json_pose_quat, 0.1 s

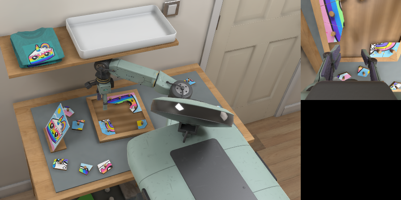R 763 65 76, 0 -1 -100, -99 10 0, 60. Base. Camera -504 512 1463, 62 -34 -71, -40 -91 9
{"arm": {"position": [0.763, 0.065, 0.076], "rotation": [0.004, 0.671, -0.742, 0.001], "gripper": 0.060}, "base": [0.000, 0.000, 0.000]}

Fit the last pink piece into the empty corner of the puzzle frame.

{"arm": {"position": [0.781, 0.126, 0.076], "rotation": [0.001, 0.671, -0.742, 0.002]}}
